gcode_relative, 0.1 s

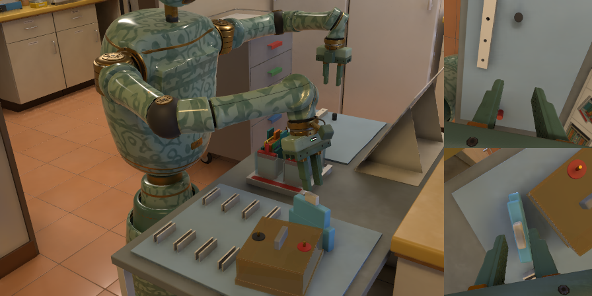R 648 -196 166, 23 -7 -97, -28 -96 0, 27. L 422 450 188, 0 -1 -100, 100 -2 0, 36. Base. Camera 1043 -1094 725, -53 73 -43, 82 57 -5

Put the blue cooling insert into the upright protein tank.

T2 G91 G1 X-4.0 Y22.6 Z0.8
